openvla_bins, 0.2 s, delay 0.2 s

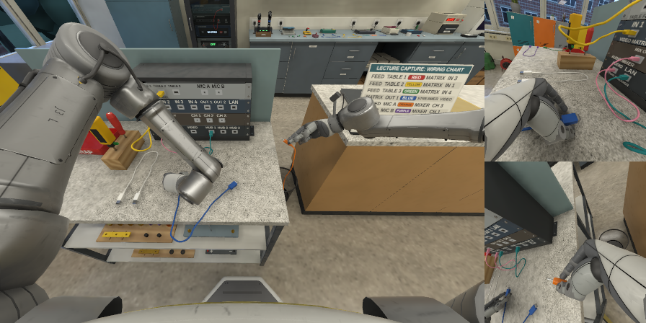R 184 -80 624, -85 51 12, 1 -21 98, 2, tips 16 35 134, 18 58 136, 7 48 67, -11 47 60. L -242 61 663, 1 0 100, 100 -1 -1, 19, tips 15 -26 134, 17 -76 135, 7 -47 80, -11 -43 72. Base. Head 0 48. Camera 1410, 0 -67 -74

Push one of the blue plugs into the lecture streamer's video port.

128 128 128 128 128 128 0 128 128 128 128 128 128 128 128 128 128 128 128 128 128 128 128 128 128 32 128 128 128 128 130 128 128 128 128 128 128 128 128 128 128 128 128
